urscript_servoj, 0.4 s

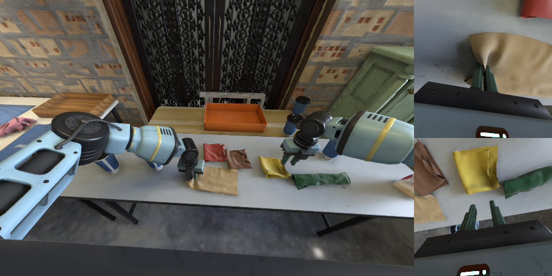R joints 107 51 -103 90 88 -74 39, 523 -325 140, 0 0 -100, 0 -100 0, 30. L joints 104 14 -125 79 94 -51 59, 502 88 13, 0 -5 -100, -10 -99 5, 5. Torso joints 461. Base. Head 3 45. Camera 160 4 630, 71 4 -71, 5 -100 0
servoj([1.8644, 0.8884, -1.8031, 1.5728, 1.5396, -1.2962, 0.6872]) # right
rq_move(184) # right
servoj([1.8237, 0.2477, -2.1794, 1.3704, 1.6320, -0.8937, 1.0264]) # left
rq_move(244) # left
set_torso([0.461])
set_base([0.000, 0.000, 0.0000])
set_head([0.0536, 0.7863])

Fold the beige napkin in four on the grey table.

servoj([1.8891, 0.2668, -2.1438, 1.4428, 1.6490, -0.9522, 1.0556]) # left
rq_move(255) # left
set_base([0.000, 0.000, 0.0004])
